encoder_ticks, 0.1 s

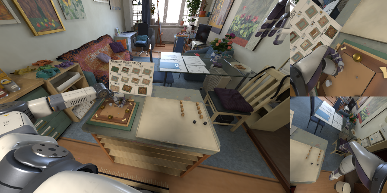R joints 125 30 -80 74 -94 98 -137, 591 -161 543, 0 0 -100, 100 0 0, 96, tips 15 -12 123, 21 106 124, 4 106 125, -13 107 122, -28 104 102. L joints 26 78 -39 106 66 -45 17, 517 415 64, 0 0 -100, -98 20 0, 13, tips 15 -30 124, 24 -59 125, 7 -58 125, -10 -43 56, -22 -42 51. Torso joints 718. Base. Head 25 41. Camera 126 35 598, 68 32 -66, 42 -91 0
3473,2390,1132,2886,980,3161,492,96,15,-12,123,21,106,124,4,106,125,-13,107,122,-28,104,102,2345,2941,1603,3251,2803,1537,2236,13,15,-30,124,24,-59,125,7,-58,125,-10,-43,56,-22,-42,51,718,0,0,2048,2330,2517

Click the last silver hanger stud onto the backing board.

3473,2390,1132,2886,980,3161,492,96,15,-12,123,21,106,124,4,106,125,-13,107,122,-28,104,102,2344,2941,1603,3251,2802,1538,2236,0,17,-56,114,22,-49,121,5,-44,117,-11,-42,56,-22,-42,51,718,0,0,2048,2330,2517
